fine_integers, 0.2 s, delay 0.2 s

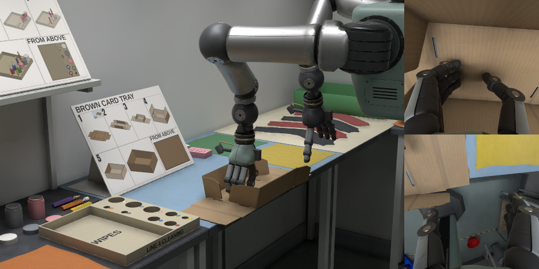R 348 -220 110, -1 -27 -96, -7 -96 27, 126, tips 0 -76 145, 23 74 146, 0 74 147, -23 74 147. L 470 44 21, 0 3 -100, -8 -100 -3, 40, tips 0 29 144, 23 -28 147, 0 -28 146, -23 -28 147. Base. Camera -358 1613 646, 51 -82 -25, -85 -52 -1
34762,-22020,11029,28621,-1014,-13,12610,0,-7614,14529,2303,7425,14604,0,7367,14665,-2303,7363,14672,46961,4432,2074,-31137,1175,68,4003,0,2947,14430,2303,-2828,14652,0,-2826,14650,-2303,-2829,14652,0,0,0

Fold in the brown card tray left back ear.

33499,-21923,6666,28634,-1004,-98,12610,0,-7625,14481,2303,7445,14569,0,7406,14699,-2303,7371,14665,46930,4467,1380,-30953,1132,115,4682,0,3673,14598,2303,-2838,14653,0,-2836,14651,-2303,-2839,14653,5,2,0
